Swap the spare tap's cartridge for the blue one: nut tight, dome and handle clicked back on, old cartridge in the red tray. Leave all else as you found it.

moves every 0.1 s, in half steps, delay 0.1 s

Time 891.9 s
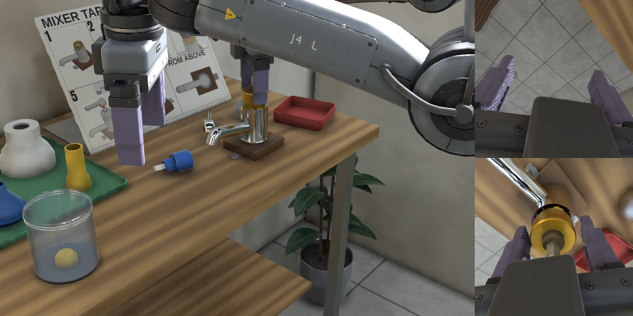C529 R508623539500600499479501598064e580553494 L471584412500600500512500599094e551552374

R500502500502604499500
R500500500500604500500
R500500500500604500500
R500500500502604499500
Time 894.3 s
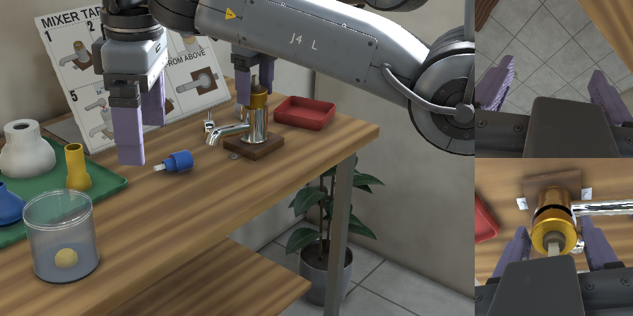C529 R508623539500600500437501422064e559550480 L471584412500600500512500599094e551551374

hold
hold
hold
R500500500
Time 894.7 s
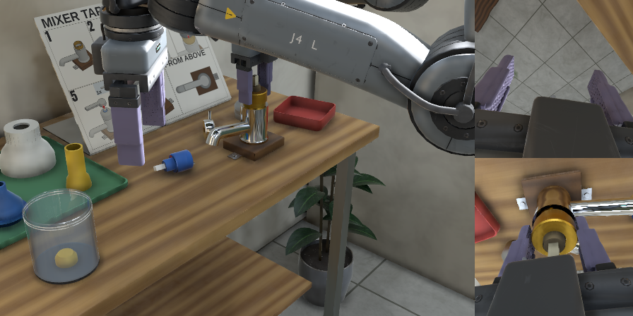C529 R508623539500600501437501422052e559550480 L471584412500600500512500599094e551551374

R500500500500486500490
R500500500500464500490
R501500502498436501490
R501500502498412501500
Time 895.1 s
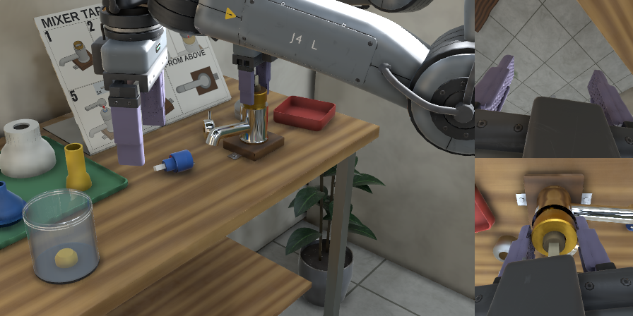C529 R508623539500600500454500411052e561551481 L471584412500600500512500599094e551551374

R500500500500400500500
R498500501501396502500
R498500501499396502500
R498498501498396501500
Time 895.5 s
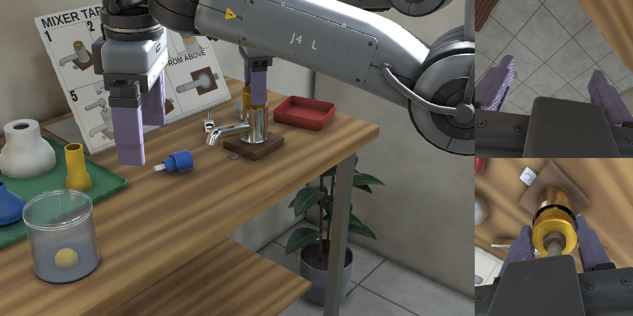C529 R508623539500600500529500404052e570552484 L471584412500600500512500599094e551551374

R500498500500396500500
R500498500501396502500
R498500501499396502500
R498500501498396501500
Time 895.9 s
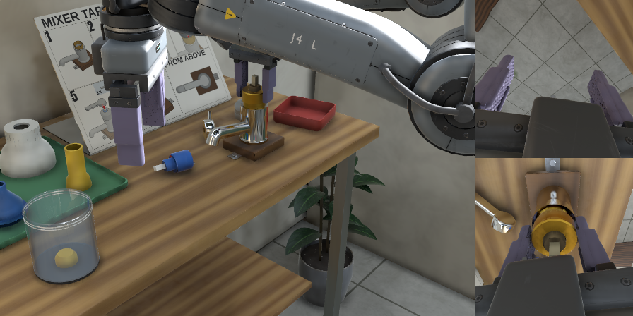C529 R508623539500600500589500455052e577553485 L471584412500600500512500599094e551551374

R500498500500396500500
R500498500500396500500
R500498500500396500500
R500498500500396500500
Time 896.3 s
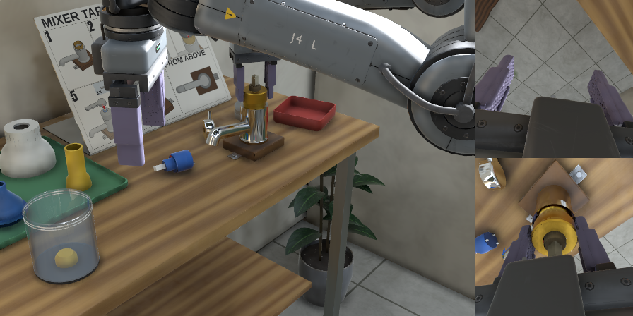C529 R508623539500600500597500524052e580553487 L471584412500600500512500599094e551551374

R500500500498396501500
R500500500498396501500
R500498500500396500500
R500498500500396500500
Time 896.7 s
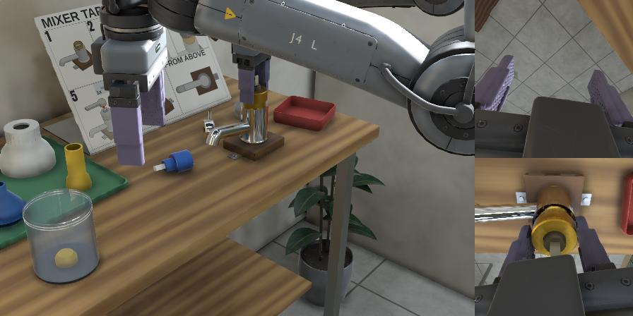C529 R508623539500600500540500591052e581553489 L471584412500600500512500599094e551551374

R501500502500396500500
R500500500500396500500
R501498502500396500500e491500534
R499498502500396500500
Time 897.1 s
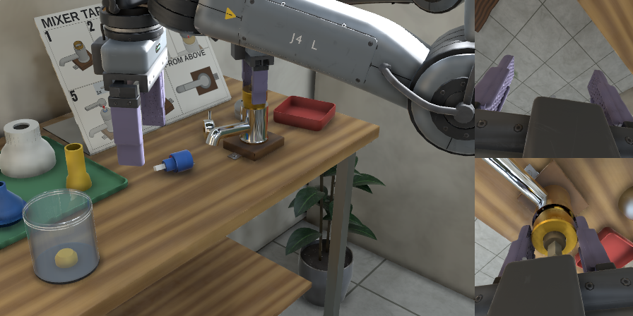C529 R508623539500600500462500592052e581553493 L471584411500600500512500599094e551551374

R499498502499396498500
R499498502500396500500
R499498502500396500500
R497496503500396500500
